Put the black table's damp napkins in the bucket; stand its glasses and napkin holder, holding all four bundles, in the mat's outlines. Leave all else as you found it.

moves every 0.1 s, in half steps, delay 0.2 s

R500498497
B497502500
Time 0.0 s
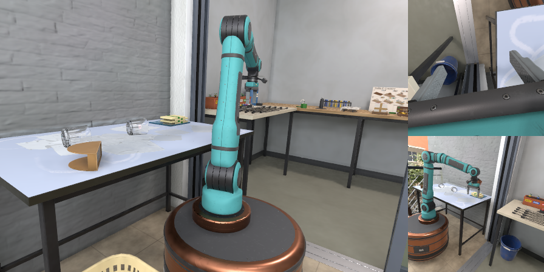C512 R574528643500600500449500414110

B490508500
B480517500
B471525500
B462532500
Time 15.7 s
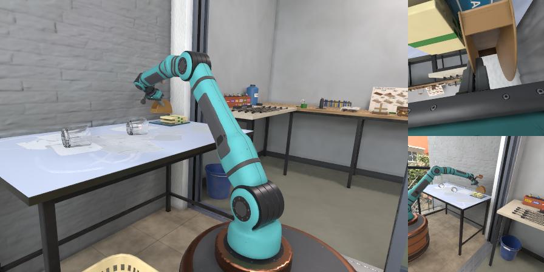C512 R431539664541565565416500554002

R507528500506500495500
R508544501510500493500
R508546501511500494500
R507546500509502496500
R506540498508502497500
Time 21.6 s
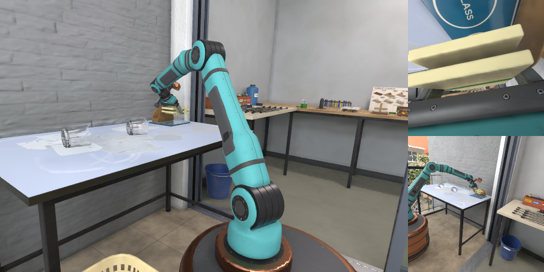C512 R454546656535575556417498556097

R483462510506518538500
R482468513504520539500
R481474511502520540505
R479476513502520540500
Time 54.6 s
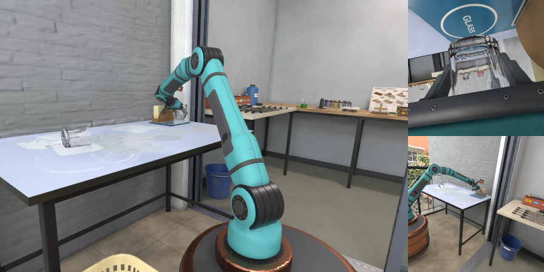C512 R462552671544558568416500554078

R496536498500500500517
R500518497
hold
hold
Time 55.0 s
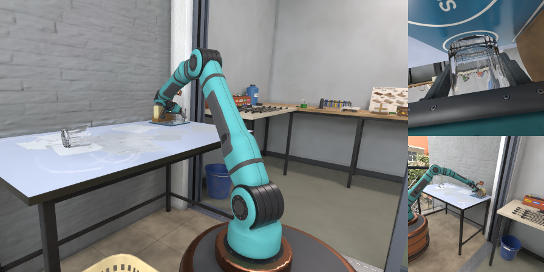C512 R461559671544558568416500554088

hold
hold
R490472483
R481448467
R466418443
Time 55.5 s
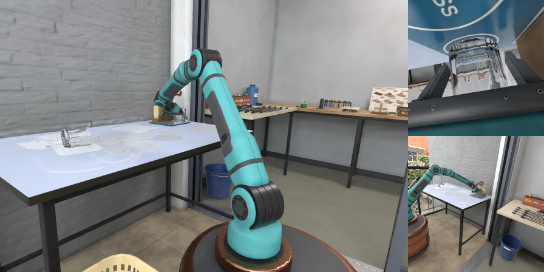C512 R461560671544559568416500554095

R459412428498500504500
R448430406490500510500
R445454389485502516503
R440480375478502521500
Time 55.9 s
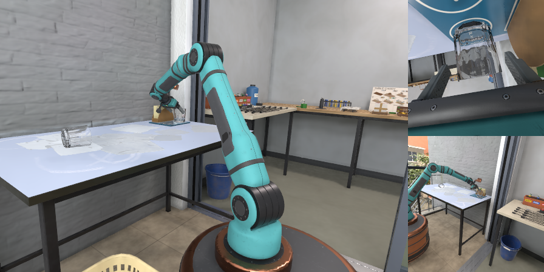C512 R455547661543559568416499554095

R439492371477502522500
R438500369475502523500
R438500369475504526500
R438500369473504525500
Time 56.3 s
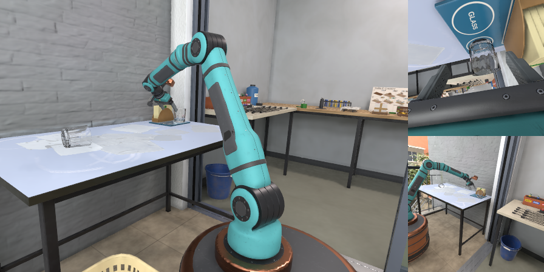C512 R445543640536572559417496555098

R438498369473504525503
R437498367473504525500
R437500367473504525500
R439498366473504525500
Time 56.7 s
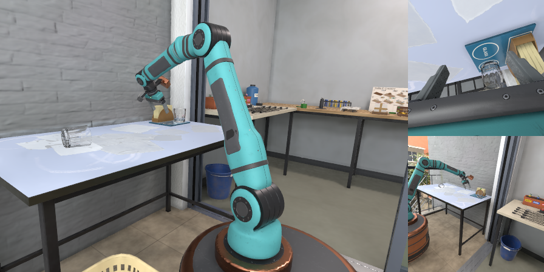C512 R434544617526585547419493558101

R437498367473504525500
R439496366472504523500
R437498367472504523503
R437496367472504523500
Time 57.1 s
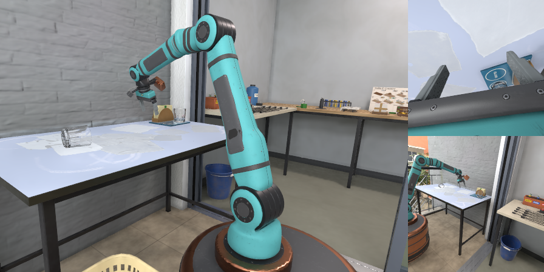C512 R423544594514594532422490561101

R436498366472504523500
R436494366472504523500
R436496366472504523500
R437494367472504523500
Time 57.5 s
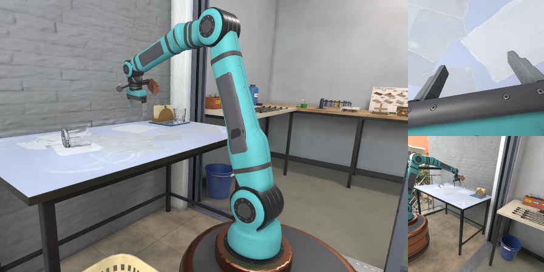C512 R412544571501599517424490565104

R437494367472504523503
R437494367471504521500
R437494367471504521500
R437494367471504521500
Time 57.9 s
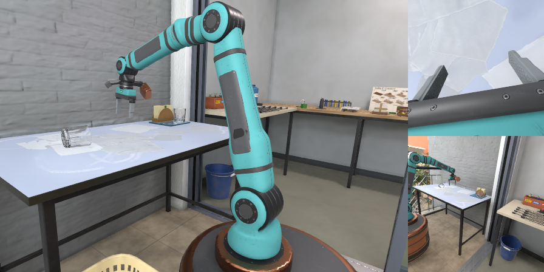C512 R400543548488599501427491568107

R437494367471504521500
R437492367471504521500
R438490369471504521503
R438490372471504521500
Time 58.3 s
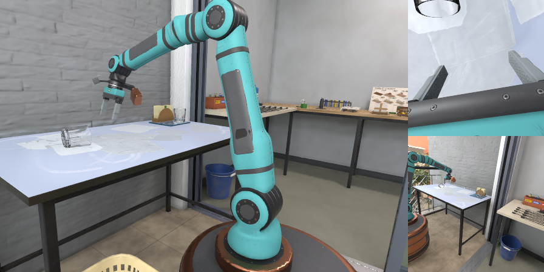C512 R389542524476596484430494571107

R443492378471504519500
R450492395475504516500
R461494417479502513500
R478494449487502509500
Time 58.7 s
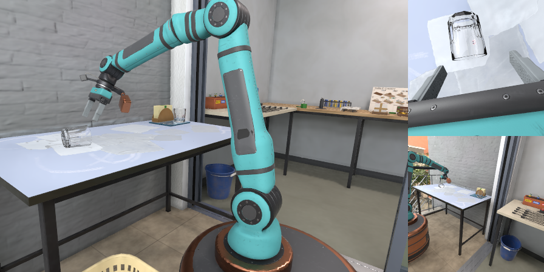C512 R379541502464588470432498574110

hold
R498496494
hold
hold
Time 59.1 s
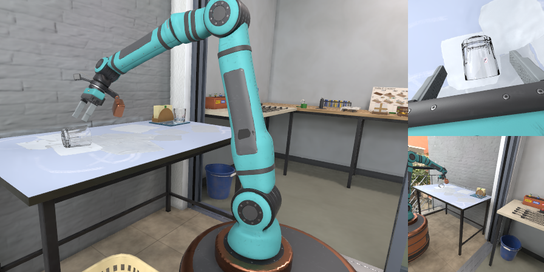C512 R375540494460584464433500574110

hold
R501498502
R502498503
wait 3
R496520495
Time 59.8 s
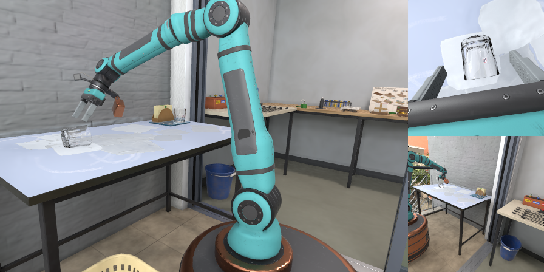C512 R374540494460584464433500574110

R493542490500502500500
R487566485
R484574482500504500500
R483568483
R484558482
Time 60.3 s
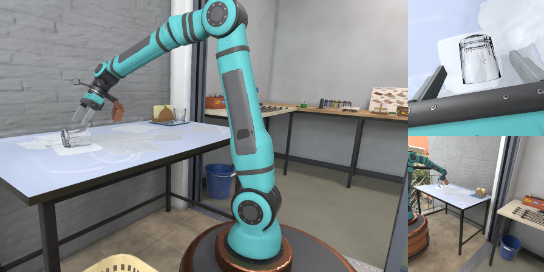C512 R373547493459584464434500575110

R487546485
R488540487
R492526493
hold
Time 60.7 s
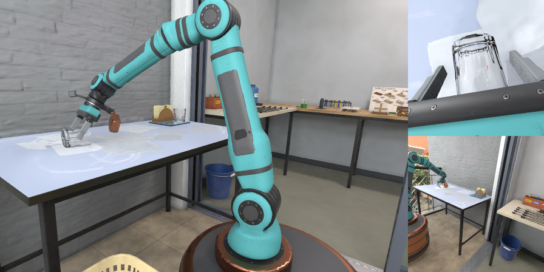C512 R370559489459584465435500576110

hold
R502496499500500500460
R502496499500500500460
R502498499500500500460
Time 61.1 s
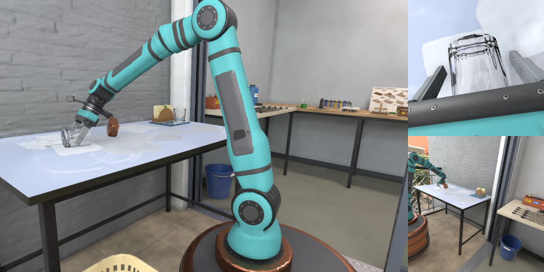C512 R369562489459584465435500576110

R502498499500500500460
R500498500500500500490
R500498500500500500490
R500498500500500500490
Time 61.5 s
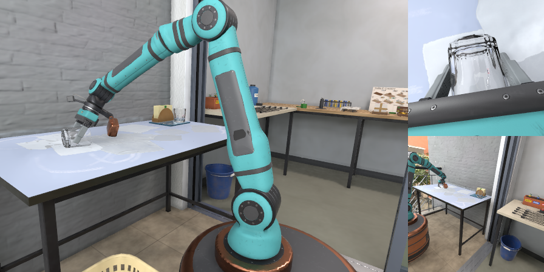C512 R369562489459584464435500576078

hold
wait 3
R503468500
R505438506503500500500
R519408529508498497500
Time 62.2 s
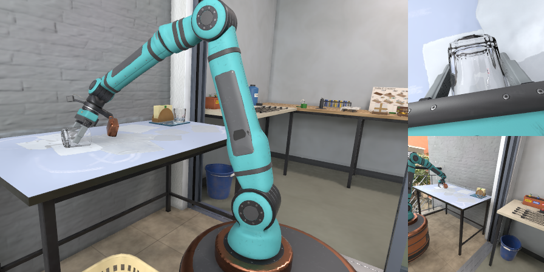C512 R369562489459584464435500576078

R533402558514498492500
R549428590519496486500
R559458613526496481500
R567484625529496479500
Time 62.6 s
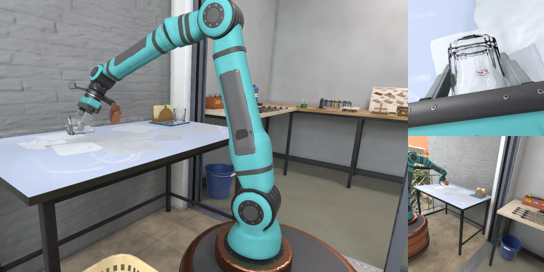C512 R372547495462587469434498575078

R569494631532496479500
R570496632532496479500
R572498631531496477500
R570498632531496477500
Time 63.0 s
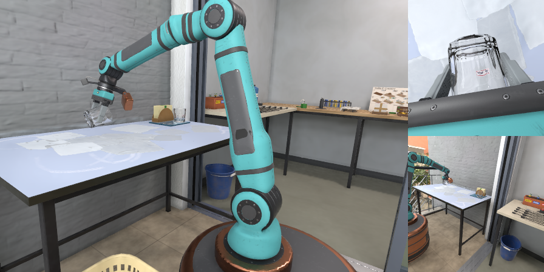C512 R383544517474595484431494572078

R572498631531496477500
R570498632531494477500
R570496632531494475500
R570496632531494475500
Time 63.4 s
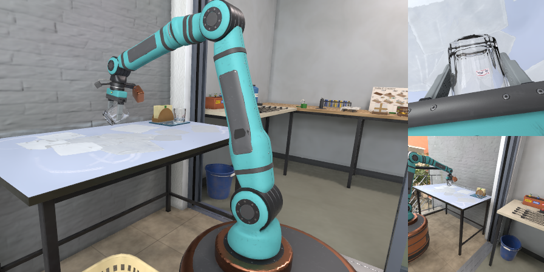C512 R395545540487599501428490569078

R572496631531496475500
R571494629529496476500
R571494629529496476500
R569494631528496474500
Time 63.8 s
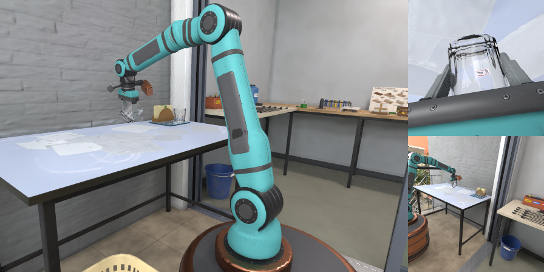C512 R408544563502598519425489565078

R569492631530496473500
R569492631530496473500
R569492628530494473500
R571492629528494474500
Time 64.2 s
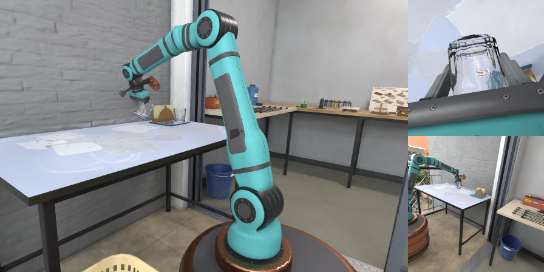C512 R420544587516592535421490561078

R568492629528494474500
R569490628528496474500
R568490626529496471500
R568490629529496471500
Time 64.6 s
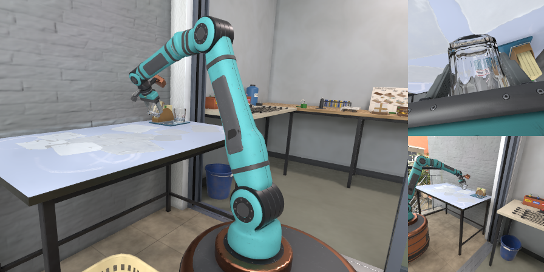C512 R432543610528582550418493557078

R564496627527496473500
R556514623525498477500
R543534612520498480500
R524552587515498487500
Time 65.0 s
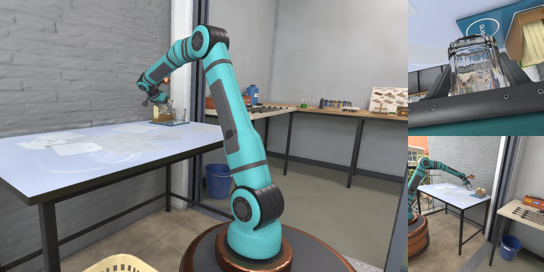C512 R443542632539567563416498555078

R508554558
R499536528
R497516510
hold
